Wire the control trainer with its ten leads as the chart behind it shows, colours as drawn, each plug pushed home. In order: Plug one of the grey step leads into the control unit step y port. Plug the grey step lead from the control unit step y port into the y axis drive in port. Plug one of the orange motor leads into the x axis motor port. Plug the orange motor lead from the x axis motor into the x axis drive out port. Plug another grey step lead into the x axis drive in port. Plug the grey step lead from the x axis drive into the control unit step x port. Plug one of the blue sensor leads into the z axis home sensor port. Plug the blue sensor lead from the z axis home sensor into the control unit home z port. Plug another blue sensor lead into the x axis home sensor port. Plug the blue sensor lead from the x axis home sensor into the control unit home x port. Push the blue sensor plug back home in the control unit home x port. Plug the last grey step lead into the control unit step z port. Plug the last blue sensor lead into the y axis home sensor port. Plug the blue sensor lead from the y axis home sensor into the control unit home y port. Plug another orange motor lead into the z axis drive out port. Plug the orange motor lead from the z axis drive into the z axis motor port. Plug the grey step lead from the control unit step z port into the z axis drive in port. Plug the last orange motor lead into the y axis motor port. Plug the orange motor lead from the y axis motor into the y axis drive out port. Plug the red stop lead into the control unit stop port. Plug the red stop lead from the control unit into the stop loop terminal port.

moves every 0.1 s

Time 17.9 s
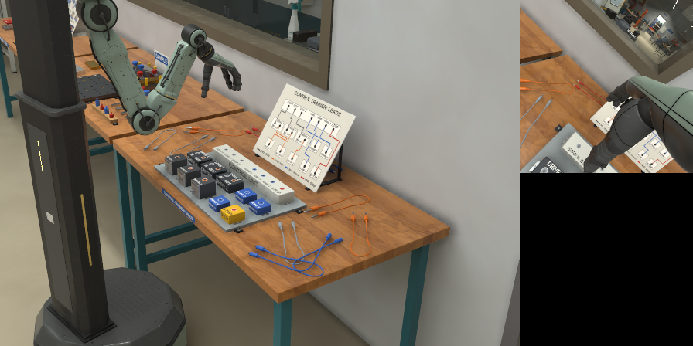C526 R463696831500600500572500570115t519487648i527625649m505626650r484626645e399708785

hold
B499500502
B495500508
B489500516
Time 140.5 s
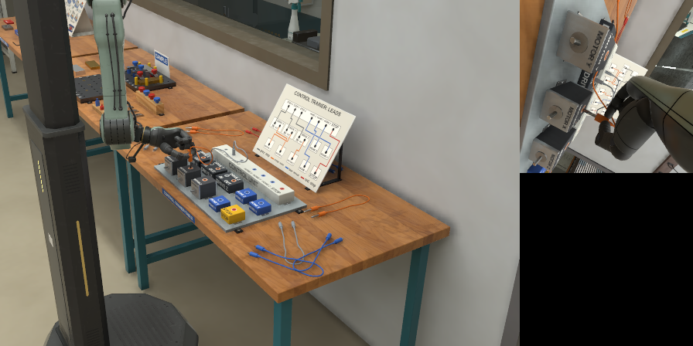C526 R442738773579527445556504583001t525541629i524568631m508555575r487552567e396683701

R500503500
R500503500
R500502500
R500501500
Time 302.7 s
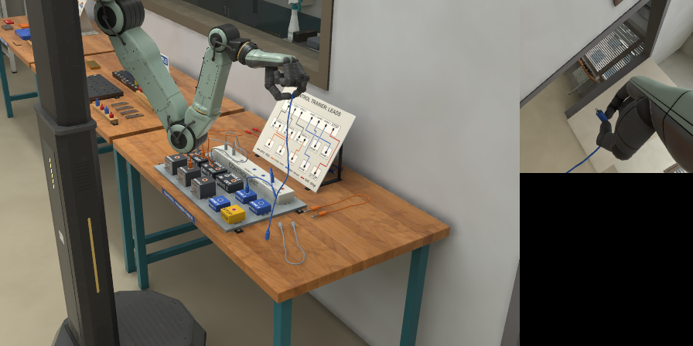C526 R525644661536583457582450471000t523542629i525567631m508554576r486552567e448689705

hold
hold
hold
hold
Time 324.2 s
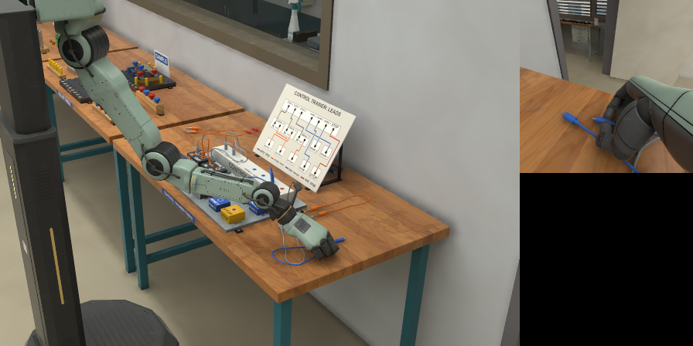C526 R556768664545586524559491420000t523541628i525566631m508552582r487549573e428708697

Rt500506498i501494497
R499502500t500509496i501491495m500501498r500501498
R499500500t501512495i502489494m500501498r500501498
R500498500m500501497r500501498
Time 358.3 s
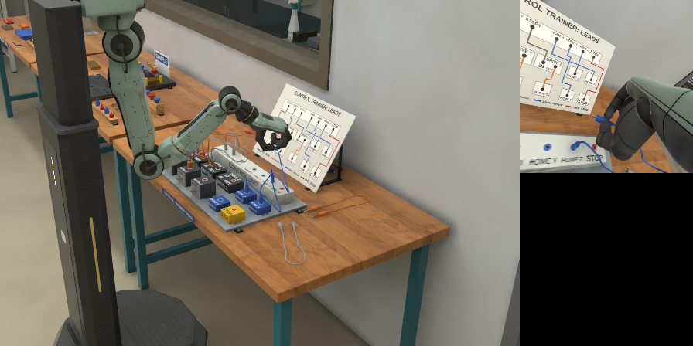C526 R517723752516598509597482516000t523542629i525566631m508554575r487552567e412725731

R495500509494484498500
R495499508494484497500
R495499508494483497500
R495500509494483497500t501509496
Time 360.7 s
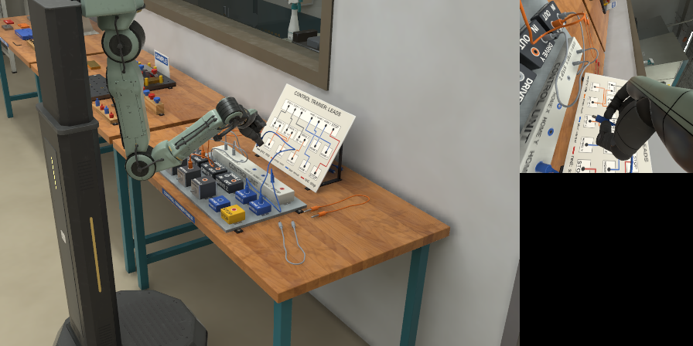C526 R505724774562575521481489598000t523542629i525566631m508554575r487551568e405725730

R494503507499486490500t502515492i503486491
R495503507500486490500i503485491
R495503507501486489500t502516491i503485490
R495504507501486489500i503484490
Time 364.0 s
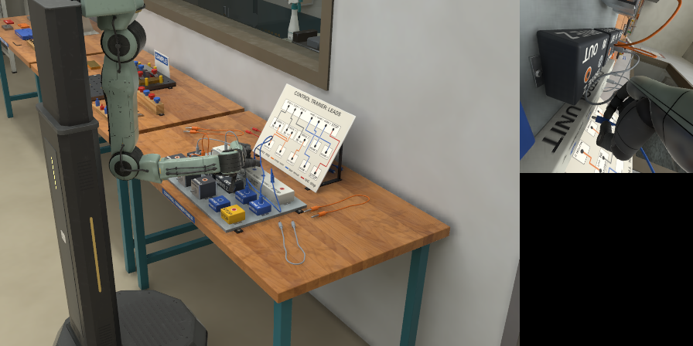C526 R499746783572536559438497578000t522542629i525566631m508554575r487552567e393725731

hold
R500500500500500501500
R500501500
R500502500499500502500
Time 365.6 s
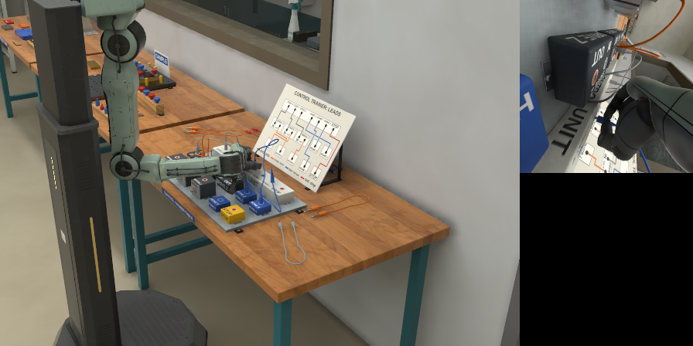C526 R499749782571538559438496578000t521542629i525566632m508554575r487552567e394725731

hold
hold
Rt503515492i503485490m500499502r500499502
R500501500t502507496i501495495m500499506r500498506
R501500500t501499499i499504498m500498509r500497510
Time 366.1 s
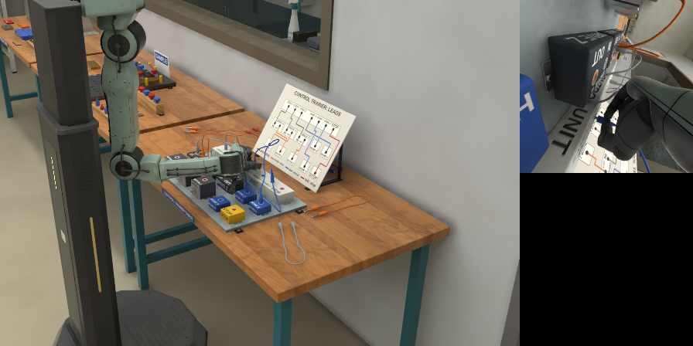C526 R499749782571538559438496578000t521542629i525567631m508553578r487551569e394725731

R501498500t501497500i499507499m500499507r500499508
R501495501t501496501i499507500r500499506
R502493501m500500503r500499504
R503492501t500499500i500501500
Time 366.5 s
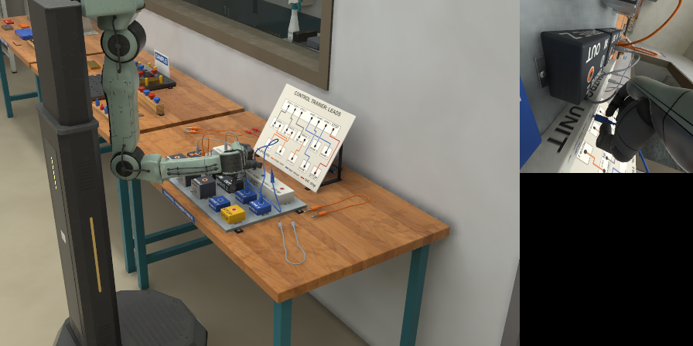C526 R500747783571538559438496578005t522539629i524574631m508552585r487549579e395725731

R503493501m500500503
Rm500500503
hold
hold
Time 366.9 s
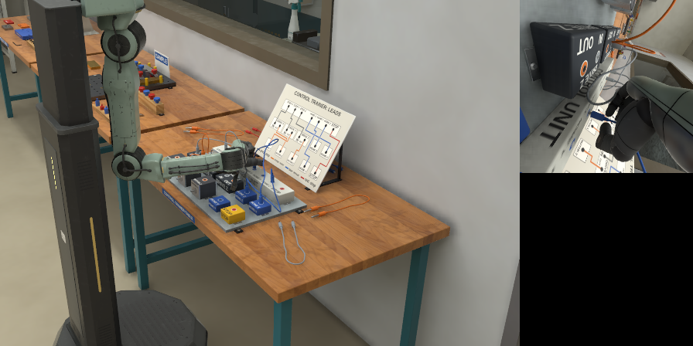C526 R501746783571538559438496578005t522539628i524574630m508552589r487548580e395725730

Rt500502500i500497500
Rt500504500i500495500
hold
Rt500503500i501495500
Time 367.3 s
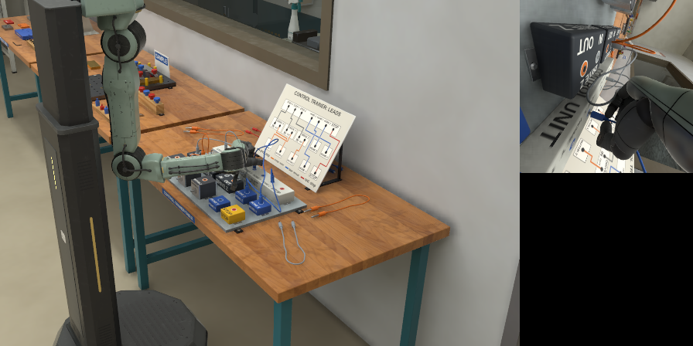C526 R501746783571538559438496578000t522542628i524570631m508552589r487548580e395725730

Rt500503500i501495500
Ri501495500
Rt500499500i499500500
Rt501505498i501495497m500501499r500500499
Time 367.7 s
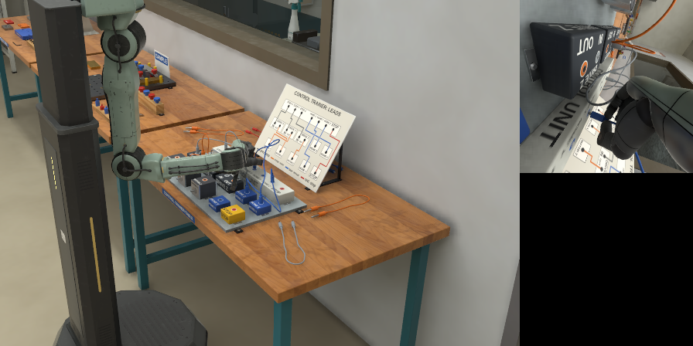C526 R501746783571538559438496578000t522543629i525566631m508552589r487548580e395725730

Rt501512494i502488493m500500497r500500496
Rt502518491i503483490m500500496
Rm500500496r500500496
R500501500m500500496r500500497
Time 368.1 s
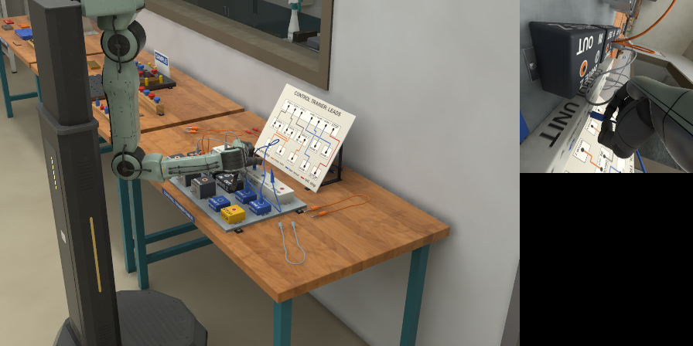C526 R501746783571538559438496578000t522546628i526565631m508552585r487548575e395725730

R500503499i503483490m500500496r500500497
R499506499m500500496r500500497
R499508499t503516491m500500496r500501497
R499509499
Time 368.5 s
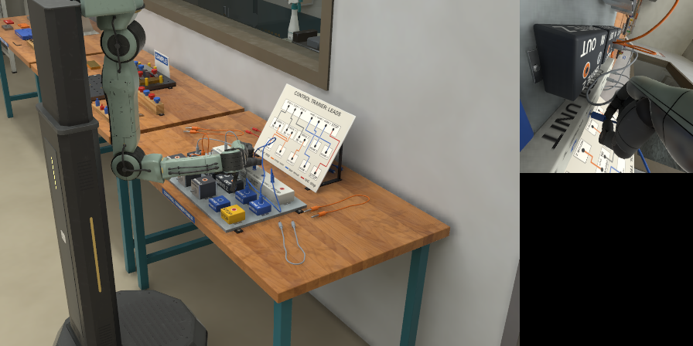C526 R501746783571538559438496578000t520546628i525565631m508552579r487549571e395725730

R499510500m500500497r500501497
R499512500
R499510499m500501498r500501498
R499511499
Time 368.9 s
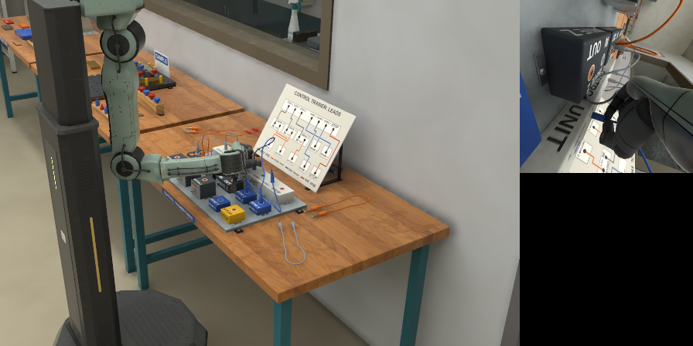C526 R500748783572537559438496578000t520546628i525565631m509553577r487550569e395725730

Rm500501499r500502499
hold
R500511500
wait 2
Rt505514492i503484490
Rt504506497i502494495m500499504r500498504
R499510500t503494500i499507499m499501508r500497508
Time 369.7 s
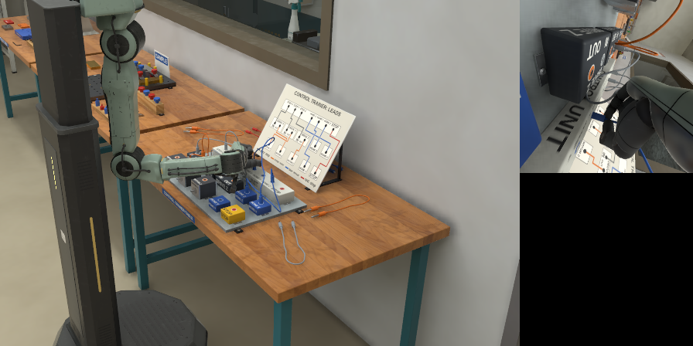C526 R500748783571538559438495578000t520546628i525566631m508553577r487551569e395725730

Rt503487503i498513500m499499512r500498507
Rt503486503i498513500r500499507
Rt502490501i499508500r500499505
Rt500498499i499502500m500500502
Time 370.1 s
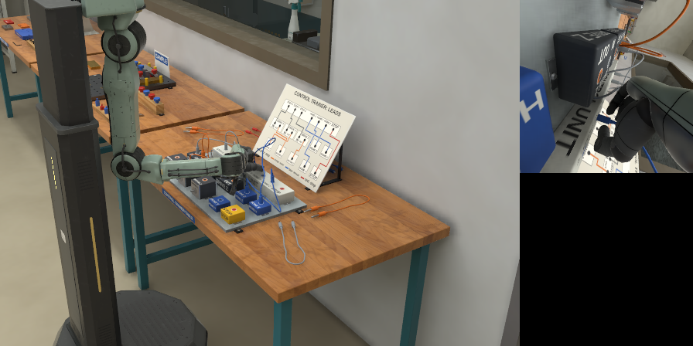C526 R500750783571539559438496578013t523533630i523579630m508552588r487549577e395725730

hold
Ri500499500
R501499500i500499500
R501497500
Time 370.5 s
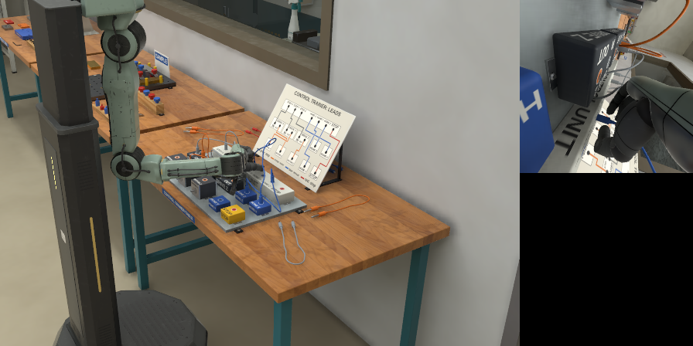C526 R500750783571538559438496578014t522533629i523580630m508552590r487548580e395725730

R500496500
R500496500
R500495500
R499492499
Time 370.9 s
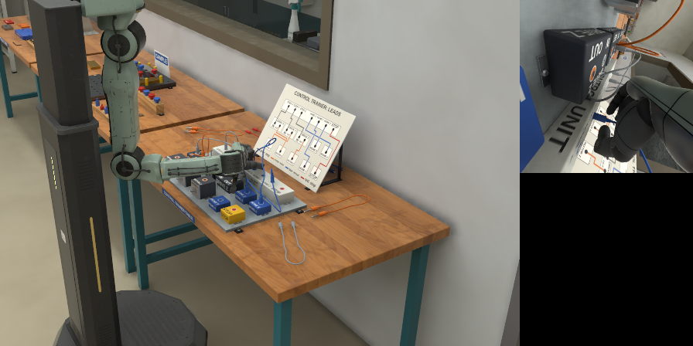C526 R500748783571538559438496578013t522533629i523579630m508552590r487548580e395725730

R498489498
R496485497
R495479496
R493475494
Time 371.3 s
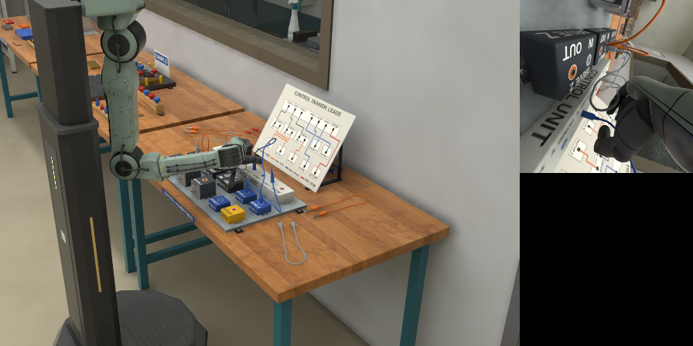C526 R499741781571538559438496578013t522533629i523579630m508552590r487548580e394725731

R490470492
R489468489
R491470486500501502500
R496475484499502504500
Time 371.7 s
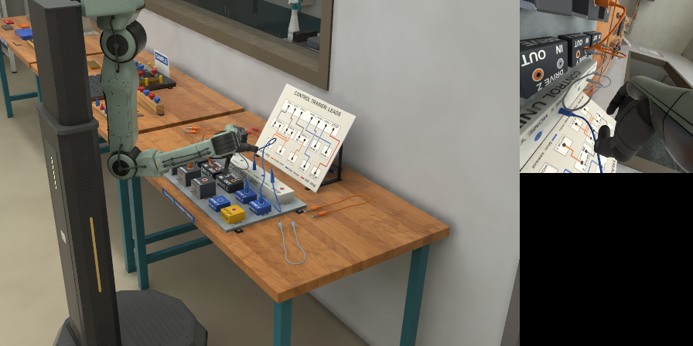C526 R494728776571540558438495579013t522533629i523579630m508552590r487548580e392725731

R503482481498504506500
R512488479498506509500
R520495478497507512500
R525500477496508514500
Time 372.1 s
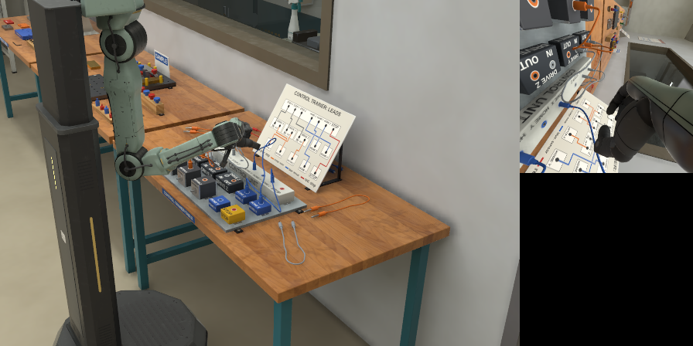C526 R498723767570551551446491584013t522533629i523579630m508552590r487548580e401725730

R528501476496509514500
R529502475495510515500
R529502475495510515500
R529502475495510514500
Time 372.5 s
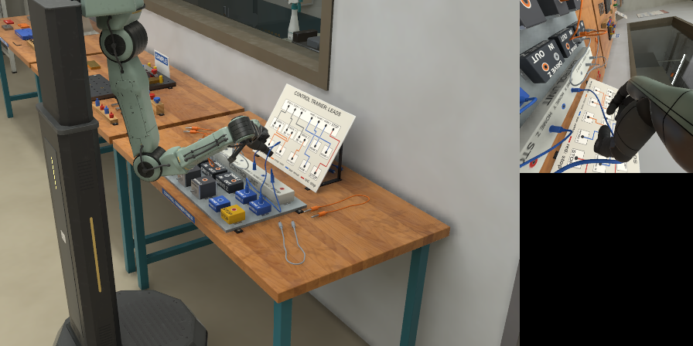C526 R509724757563567539459486590013t522533629i523579630m508552590r487548580e417724726

R529502475495509515500
R529502475495509515500
R529503475495510515500
R529504475495510515500
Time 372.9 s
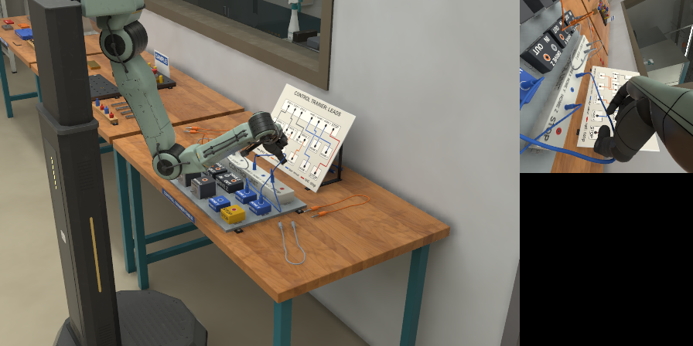C526 R523726744548584524478485596013t523533629i523579630m508552590r487548580e433719721

R529503476495509514500
R528503475495509514500
R529502474495510514500t497497500
R531501472495510514500t494494500
